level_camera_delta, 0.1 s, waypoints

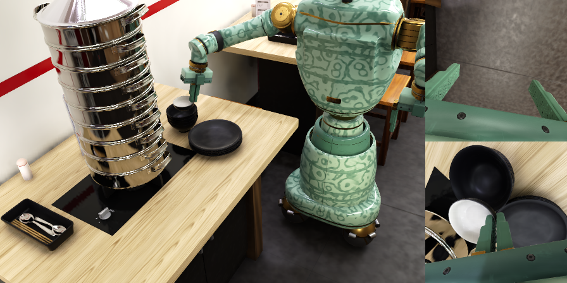R -147 835 1434, -24 96 -11, 89 26 38, 4. L 501 724 970, 0 100 0, 84 0 -54, 110. Camera 993, -5 59 81, 100 8 0

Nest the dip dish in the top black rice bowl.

R478504537501504500496 L500500500500500500500
